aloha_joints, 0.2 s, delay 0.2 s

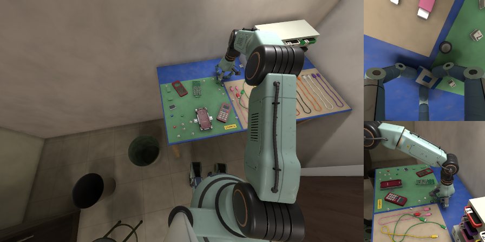R joints 2 52 55 3 63 -99, 635 -16 1, 0 4 -100, -9 99 5, 33, tips 0 -24 131, 22 11 132, -23 11 132. Torso joints 217. Base. Camera 35 213 619, 41 2 -91, 5 -100 0
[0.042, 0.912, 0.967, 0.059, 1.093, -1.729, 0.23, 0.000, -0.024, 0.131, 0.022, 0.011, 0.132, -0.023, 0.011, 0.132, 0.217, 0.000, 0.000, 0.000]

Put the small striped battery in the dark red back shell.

[0.041, 0.886, 1.001, 0.059, 1.083, -1.711, 0.13, 0.000, -0.021, 0.130, 0.015, 0.009, 0.129, -0.016, 0.009, 0.129, 0.217, 0.000, 0.000, 0.000]
